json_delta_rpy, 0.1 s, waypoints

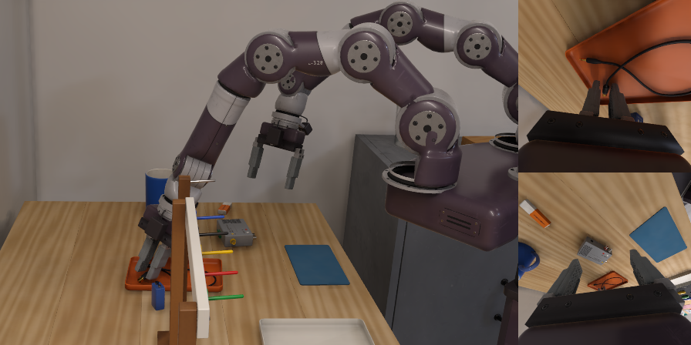R 485 136 138, -5 30 -95, -95 -30 -5, 88. L 452 497 25, 18 33 -93, -93 -24 -26, 20. Camera -565 1201 652, 68 -66 -32, -68 -73 6

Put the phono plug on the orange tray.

{"right": {"position": {"x": -0.3, "y": 0.0, "z": -0.2}}, "left": {"position": {"x": -1.4, "y": -1.8, "z": 15.2}, "rotation": {"roll": -0.1, "pitch": -0.1, "yaw": -0.2}, "grip": 0.27}}
